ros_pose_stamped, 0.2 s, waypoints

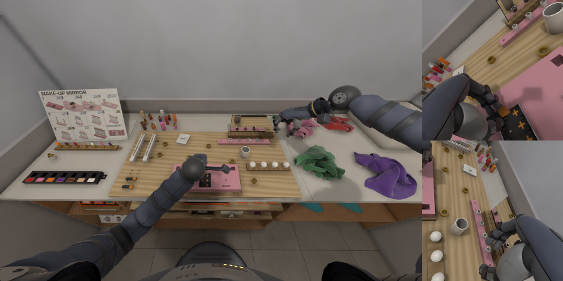R 560 -307 1033, 0 0 -100, 64 77 0, 31, tips 16 23 125, 24 69 126, 6 70 125, -10 40 66, -21 39 60. L 453 38 887, 1 1 -100, -100 2 -1, 10, tips 15 -33 124, 24 -58 125, 6 -58 125, -10 -43 55, -22 -41 51. Base. Head 0 48. Camera 129 -1 1455, 67 0 -74, 0 -100 0
right_pose: {position: {x: 0.5597, y: -0.3067, z: 1.0327}, orientation: {x: 0.342, y: 0.940, z: 0.001, w: 0.001}}
right_gripper: {position: 0.0310}
right_thumb: {thumb_x: 0.0156, thumb_y: 0.0235, thumb_z: 0.1247}
right_index: {index_x: 0.0241, index_y: 0.0694, index_z: 0.1258}
right_middle: {middle_x: 0.0064, middle_y: 0.0695, middle_z: 0.1252}
right_ring: {ring_x: -0.0096, ring_y: 0.0403, ring_z: 0.0656}
right_little: {little_x: -0.0213, little_y: 0.0389, little_z: 0.0596}
left_pose: {position: {x: 0.4528, y: 0.0379, z: 0.8874}, orientation: {x: -0.701, y: 0.713, z: 0.001, w: 0.005}}
left_gripper: {position: 0.0097}
left_thumb: {thumb_x: 0.0151, thumb_y: -0.0335, thumb_z: 0.1242}
left_index: {index_x: 0.0243, index_y: -0.0581, index_z: 0.1253}
left_middle: {middle_x: 0.0064, middle_y: -0.0583, middle_z: 0.1251}
left_ring: {ring_x: -0.0098, ring_y: -0.0434, ring_z: 0.0554}
left_little: {little_x: -0.0217, little_y: -0.0414, little_z: 0.0507}
base: {forward: 0.0000, left: 0.0000, turn_left: 0.000}
head: {pan: 0.001, tilt: 0.837}

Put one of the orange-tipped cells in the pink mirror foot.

right_pose: {position: {x: 0.5599, y: -0.3059, z: 1.0327}, orientation: {x: 0.341, y: 0.940, z: 0.001, w: 0.001}}
right_thumb: {thumb_x: 0.0155, thumb_y: 0.0227, thumb_z: 0.1247}
right_index: {index_x: 0.0241, index_y: 0.0693, index_z: 0.1259}
right_middle: {middle_x: 0.0064, middle_y: 0.0696, middle_z: 0.1252}
right_ring: {ring_x: -0.0096, ring_y: 0.0403, ring_z: 0.0650}
right_little: {little_x: -0.0210, little_y: 0.0394, little_z: 0.0591}
left_pose: {position: {x: 0.4519, y: 0.0253, z: 0.8789}, orientation: {x: -0.702, y: 0.713, z: -0.002, w: 0.002}}
left_gripper: {position: 0.0000}
left_thumb: {thumb_x: 0.0167, thumb_y: -0.0445, thumb_z: 0.1207}
left_index: {index_x: 0.0233, index_y: -0.0531, index_z: 0.1235}
left_middle: {middle_x: 0.0058, middle_y: -0.0534, middle_z: 0.1231}
left_ring: {ring_x: -0.0099, ring_y: -0.0437, ring_z: 0.0552}
left_little: {little_x: -0.0210, little_y: -0.0408, little_z: 0.0512}
